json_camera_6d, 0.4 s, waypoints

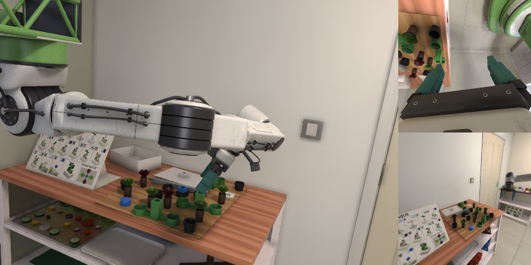R 15 144 911, -58 78 24, -13 20 -97, 94. Base. Camera 570, 10 -97 -21
{"arm": {"position": [0.015, 0.144, 0.911], "rotation": [0.805, 0.593, 0.013, -0.135, 0.204, -0.970], "gripper": 0.094}, "base": [0.000, 0.000, 0.000]}

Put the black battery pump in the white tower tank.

{"arm": {"position": [0.014, 0.144, 0.911], "rotation": [0.805, 0.593, 0.013, -0.135, 0.204, -0.970], "gripper": 0.094}, "base": [0.040, 0.016, -0.038]}
